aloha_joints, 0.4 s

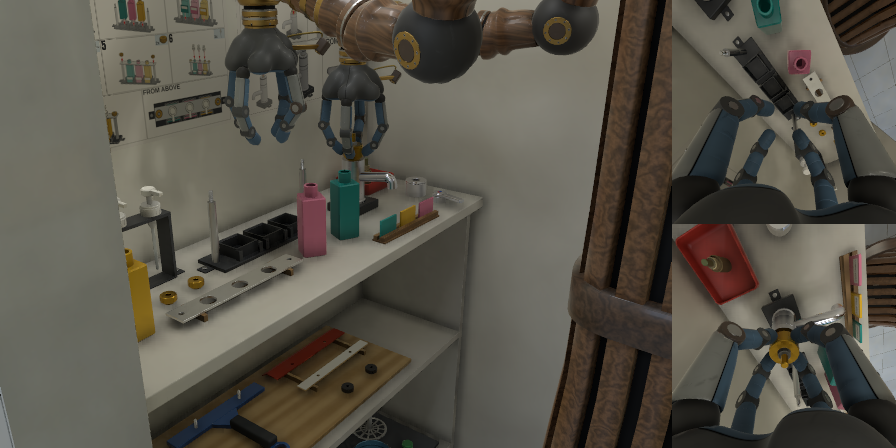R joints 42 15 -53 88 12 -97 -104, 617 -233 992, 0 0 -100, -44 90 0, 34, tips 0 -27 178, 27 -1 178, 0 27 179, -27 0 178. L joints -59 17 47 97 -13 -109 21, 590 46 1085, 0 0 -100, -98 -21 0, 46, tips 0 32 179, 33 0 179, 0 -33 179, -33 -1 179. Torso joints 716. Base. Camera -252 820 1354, 61 -70 -37, -75 -66 -1
[-1.026, 0.302, 0.818, 1.697, -0.228, -1.897, 0.371, 0.23, 0.000, 0.032, 0.179, 0.033, 0.000, 0.179, 0.000, -0.033, 0.179, -0.033, -0.001, 0.179, 0.725, 0.257, -0.920, 1.539, 0.204, -1.690, -1.822, 0.18, 0.000, -0.027, 0.178, 0.027, -0.001, 0.178, 0.000, 0.027, 0.179, -0.027, 0.000, 0.178, 0.716, 0.000, 0.000, 0.000]

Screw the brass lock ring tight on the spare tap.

[-1.026, 0.301, 0.818, 1.697, -0.227, -1.897, 0.371, 0.23, 0.000, 0.032, 0.179, 0.033, 0.000, 0.179, 0.000, -0.033, 0.179, -0.033, -0.001, 0.179, 0.613, 0.224, -0.768, 1.543, 0.151, -1.696, -1.071, 0.10, 0.000, 0.002, 0.159, -0.017, 0.000, 0.146, -0.001, -0.019, 0.145, 0.017, 0.000, 0.146, 0.716, 0.000, 0.000, 0.000]
